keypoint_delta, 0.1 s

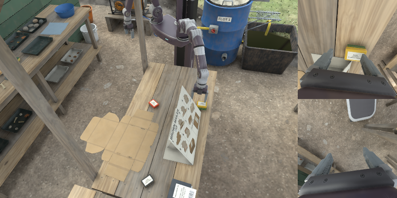R -277 1123 1773, -3 100 -2, 61 1 -79, 94. L 272 1220 1007, -6 98 -18, 96 1 -29, 86. Base. Camera 1288, -6 76 65, 100 8 0

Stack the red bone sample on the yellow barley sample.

R499500500501500500501500500 L453494532486501480480493509 B500500500
